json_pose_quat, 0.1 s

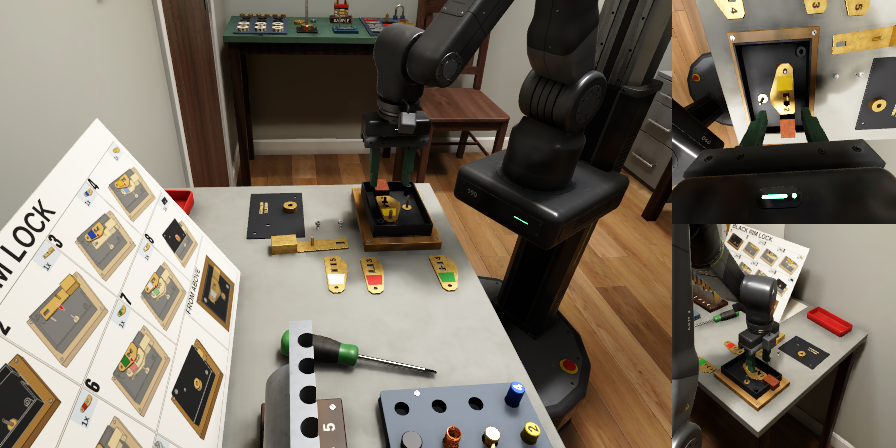R 426 -81 82, 0 0 -100, 88 -48 0, 48. Base. Camera 942 434 489, -50 -65 -58, -81 59 3
{"arm": {"position": [0.426, -0.081, 0.082], "rotation": [0.001, -0.861, -0.509, -0.001], "gripper": 0.048}, "base": [0.000, 0.000, 0.000]}

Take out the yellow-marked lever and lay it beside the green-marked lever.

{"arm": {"position": [0.424, -0.082, 0.071], "rotation": [0.001, -0.861, -0.508, 0.001]}}
